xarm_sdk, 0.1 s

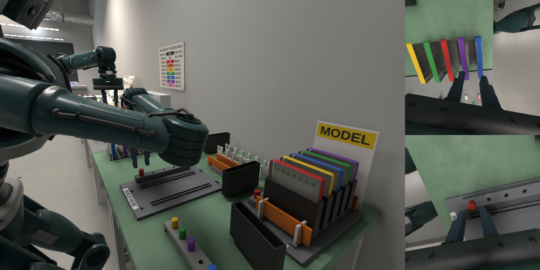R 323 -58 79, 0 0 -100, 100 -1 0, 28. L 304 261 220, -1 0 -100, -95 31 1, 30. Base. Camera 149 -684 358, 53 80 -28, 84 -55 1
right.set_servo_cartesian([322.5, -58.4, 78.8, -180.0, 0.0, 89.7])
right.set_gripper_position(219)
left.set_servo_cartesian([303.9, 260.6, 220.2, 179.7, 0.1, -108.1])
left.set_gripper_position(231)
base.move(0.0, 0.0, 0.0)

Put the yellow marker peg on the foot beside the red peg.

right.set_servo_cartesian([321.6, -96.7, 82.9, -179.8, 0.0, 89.6])
left.set_servo_cartesian([304.1, 260.6, 220.4, 179.7, 0.1, -108.1])
base.move(-0.3, 0.1, 0.0)
